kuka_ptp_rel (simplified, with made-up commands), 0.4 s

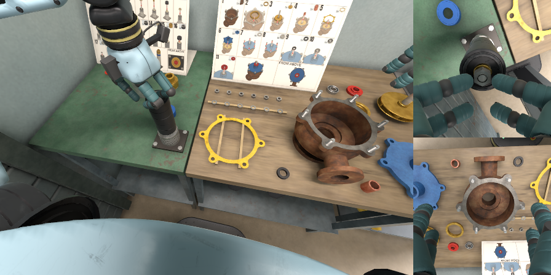R joints 136 61 -101 99 -62 115 132, 402 -299 1120, 0 0 -100, 0 100 0, 112, tips 19 -66 131, 19 66 131, -19 66 131, -19 -66 131. L joints 131 59 -105 125 119 -95 130, 354 194 1014, 0 0 -100, -41 -91 0, 17, tips 19 17 109, 19 -16 109, -19 -17 109, -19 17 109. Torso joints 602. Base. Camera 120 14 1288, 52 11 -85, 21 -98 0

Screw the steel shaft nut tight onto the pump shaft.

L: PTP_REL {A1 -0.55, A2 -0.02, A3 0.47, A4 -0.27, A5 -0.16, A6 -0.32, A7 -3.36}
L: GRIP(3.4)
L: SET_thumb({thumb_x 0.0, thumb_y -8.2, thumb_z 0.0})
L: SET_index({index_x 0.0, index_y 7.7, index_z -0.1})
L: SET_middle({middle_x 0.0, middle_y 7.6, middle_z 0.1})
L: SET_ring({ring_x 0.0, ring_y -7.7, ring_z 0.1})
